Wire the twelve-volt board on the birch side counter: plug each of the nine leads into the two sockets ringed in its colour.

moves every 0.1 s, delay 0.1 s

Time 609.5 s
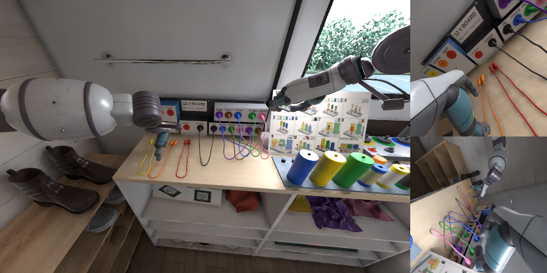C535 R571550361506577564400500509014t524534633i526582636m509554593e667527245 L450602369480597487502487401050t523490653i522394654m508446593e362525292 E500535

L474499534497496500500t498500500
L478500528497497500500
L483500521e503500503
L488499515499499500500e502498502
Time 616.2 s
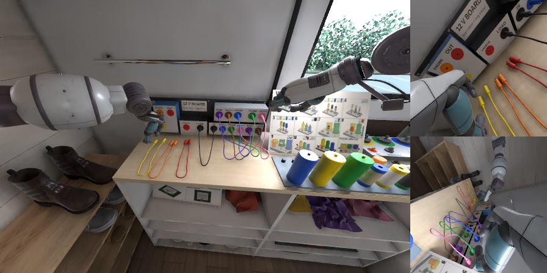C535 R571550361506577564400500509014t524534633i526582636m509554593e667527245 L438603388470595492477484404025t524475634i525412635m508446593e362526292 E500535

L509503508503519502500t500491499i501505500e499499499
L509503508503519502500t500502500i500502499
L509501508503518501500t501493497i502512495m500500497
L509502508503518501500t500502500i500501500m500499500
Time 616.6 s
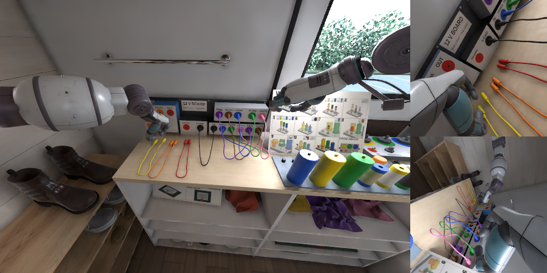C535 R571550361506577564400500509014t524534633i526582636m509554593e667527245 L441603391467594504453487413016t524469633i526419634m508446592e362527292 E500535

L508502508504518501500t500498500m500500501
L508502508504519501500t500496499i500501500m500500501
L508501508504519501500t500498501i500498501m500500501
L508502508503519500500e500500500
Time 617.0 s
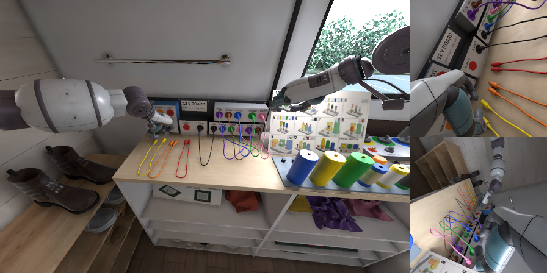C535 R571550361506577564400500509014t524534633i526582636m509554593e667527245 L445604395468593517432490428010t525464632i526421634m508446593e362529292 E500535

L508503508503518500500e500500500
L508502508504518500500
L508502508504518500500
L508502508504519500500
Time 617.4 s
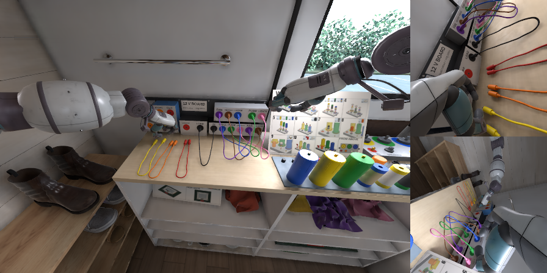C535 R571550361506577564400500509014t524534633i526582636m509554593e667527245 L449605399474592530415493447013t524466634i526418635m508446593e362530292 E500535

L507502509503519499500
L507502509503519499500
L507502509504519499500
L507503509504519499500e503512504
